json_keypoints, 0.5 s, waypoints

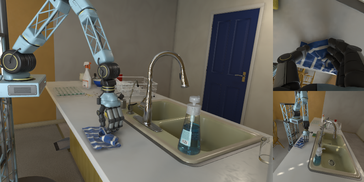R 519 -369 945, 1 -1 -100, 46 -89 1, 58, tips 0 -41 176, 30 39 178, 0 40 178, -30 39 178. Camera 341 -1307 1332, 32 93 -21, 95 -31 5
{"arm": {"points": [517.8, -367.7, 1065.2, 500.7, -334.2, 944.8, 536.6, -402.9, 945.6], "thumb": [0.0, -41.3, 175.7], "index": [30.3, 39.2, 177.9], "middle": [0.0, 39.6, 177.9], "ring": [-30.3, 39.1, 177.8]}}

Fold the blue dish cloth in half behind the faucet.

{"arm": {"points": [516.8, -367.7, 1058.2, 499.4, -333.2, 937.7, 536.5, -404.2, 938.6], "thumb": [0.0, -42.9, 175.6], "index": [30.3, 40.7, 178.6], "middle": [0.0, 41.2, 178.1], "ring": [-30.3, 40.7, 178.6]}}
